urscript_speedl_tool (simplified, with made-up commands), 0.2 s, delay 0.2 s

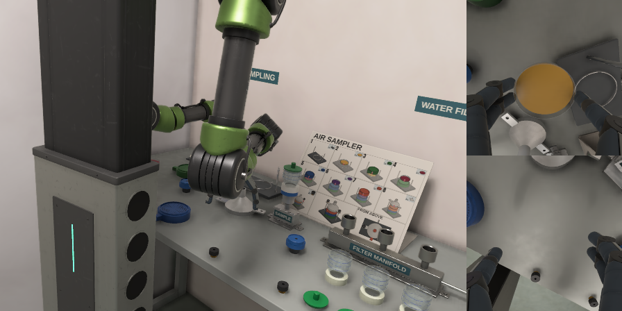R 42 477 1064, 0 100 0, 100 0 -2, 122, tips 0 -70 145, 12 69 147, -12 69 147. L 44 490 1417, -1 100 -1, 94 1 35, 81, tips 0 50 146, 12 -47 147, -12 -47 147. Base. Camera 582, 3 30 95, 100 -9 0

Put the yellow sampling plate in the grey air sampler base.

right: speedl(in_tool([-0.001, 0.002, 0.000, 0.00, 0.00, 0.00]), a=5)
right: rq_move(10)
right: set_thumb([0.000, 0.000, 0.000])
right: set_index([0.000, 0.000, 0.000])
right: set_middle([0.000, 0.000, 0.000])
left: speedl(in_tool([0.003, 0.175, 0.078, 0.00, 0.01, 0.17]), a=5)
left: rq_move(122)
left: set_thumb([0.000, 0.000, 0.000])
left: set_index([0.000, 0.000, 0.000])
left: set_middle([0.000, 0.000, 0.000])
set_base([0.000, 0.000, 0.00])
